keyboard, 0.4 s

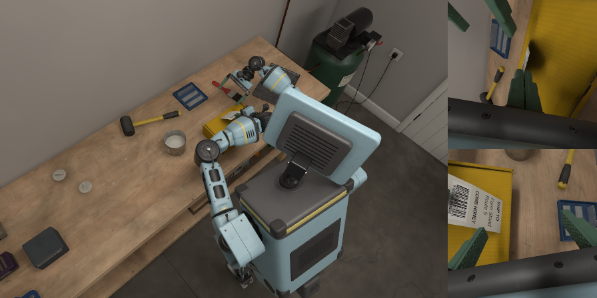R 112 1173 995, -58 73 -35, -75 -32 58, 110. L 156 1185 877, -50 63 59, 42 77 -48, 0. Base. Camera 2234, 6 86 50, 100 -7 0

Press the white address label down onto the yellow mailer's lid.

R> a35 f20 s28 L> d13 f35 s15
